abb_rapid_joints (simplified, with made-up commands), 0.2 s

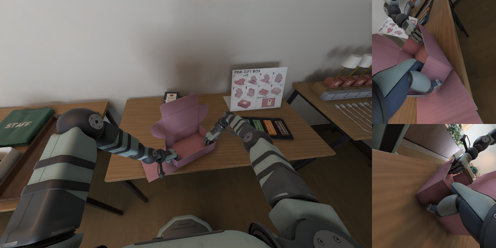R joints 76 17 32 26 -11 -77 -121, 546 -206 819, 0 5 -100, -40 92 5, 4, tips 14 32 104, 19 48 104, 4 49 103, -10 49 101. L joints 105 4 17 102 -15 16 -62, 448 30 825, 1 -1 -100, -54 84 -2, 0, tips 13 -33 103, 17 -44 104, 3 -41 105, -11 -39 101. Torso joints 788. Base. Camera 121 -6 1519, 65 -8 -76, -11 -99 0
T_ROB_R: MoveAbsJ [76.5,16.8,32.0,25.8,-11.0,-77.2,-120.7], v10, fine, tool0;
T_ROB_R: g_MoveTo 3.6;
T_ROB_R: Set_thumb [13.5,32.4,103.6];
T_ROB_R: Set_index [18.9,48.2,104.0];
T_ROB_R: Set_middle [3.9,49.0,102.9];
T_ROB_R: Set_ring [-10.3,49.0,101.2];
T_ROB_L: MoveAbsJ [104.6,3.8,16.9,101.6,-15.3,16.3,-61.6], v10, fine, tool0;
T_ROB_L: g_MoveTo 0.0;
T_ROB_L: Set_thumb [13.3,-33.2,103.4];
T_ROB_L: Set_index [17.2,-43.6,104.4];
T_ROB_L: Set_middle [2.9,-40.8,104.6];
T_ROB_L: Set_ring [-10.7,-38.5,100.8];
Set_torso [788.4];
Set_base [0.0,0.0,0.0];

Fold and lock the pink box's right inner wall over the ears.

T_ROB_R: MoveAbsJ [75.4,17.0,33.3,25.0,-10.8,-78.4,-120.8], v30, fine, tool0;
T_ROB_R: g_MoveTo 0.0;
T_ROB_R: Set_thumb [16.9,61.9,87.2];
T_ROB_R: Set_index [17.0,34.4,97.8];
T_ROB_R: Set_middle [3.9,44.9,101.2];
T_ROB_R: Set_ring [-9.9,47.3,100.7];
T_ROB_L: MoveAbsJ [104.2,3.5,17.0,101.1,-14.9,16.1,-61.2], v20, fine, tool0;
T_ROB_L: g_MoveTo 0.3;
T_ROB_L: Set_thumb [15.0,-62.9,86.6];
T_ROB_L: Set_index [16.4,-28.8,96.8];
T_ROB_L: Set_middle [4.8,-29.0,96.8];
T_ROB_L: Set_ring [-9.3,-33.8,98.1];
Set_torso [786.7];
